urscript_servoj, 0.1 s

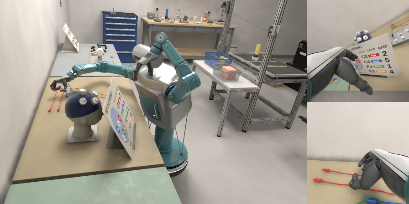R joints 95 75 -62 100 63 -44 84, 720 -386 62, 46 55 -70, 80 -59 7, 17, tips 18 24 106, 17 69 108, 6 44 74. L joints 167 45 -69 108 111 -115 70, 428 194 327, 0 0 -100, -100 0 0, 96, tips 15 12 123, 21 -106 124, 4 -106 125. Torso joints 33. Base. Camera 1224 1168 793, -60 -66 -45, -76 64 8
servoj([1.6505, 1.3029, -1.0737, 1.7503, 1.0929, -0.7630, 1.4595]) # right
rq_move(210) # right
set_thumb([0.018, 0.024, 0.106]) # right
set_index([0.017, 0.069, 0.108]) # right
set_middle([0.006, 0.044, 0.074]) # right
servoj([2.9132, 0.7776, -1.2075, 1.8867, 1.9346, -2.0107, 1.2242]) # left
rq_move(0) # left
set_thumb([0.015, 0.012, 0.123]) # left
set_index([0.021, -0.106, 0.124]) # left
set_middle([0.004, -0.106, 0.125]) # left
set_torso([0.033])
set_base([0.000, 0.000, 0.0000])

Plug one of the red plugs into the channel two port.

servoj([1.6508, 1.3039, -1.0735, 1.7535, 1.0895, -0.7645, 1.4630]) # right
rq_move(209) # right
set_thumb([0.017, 0.025, 0.105]) # right
set_index([0.016, 0.069, 0.108]) # right
set_middle([0.006, 0.044, 0.073]) # right
servoj([2.9133, 0.7796, -1.2068, 1.8876, 1.9352, -2.0110, 1.2238]) # left
set_base([0.000, 0.000, 0.0047])
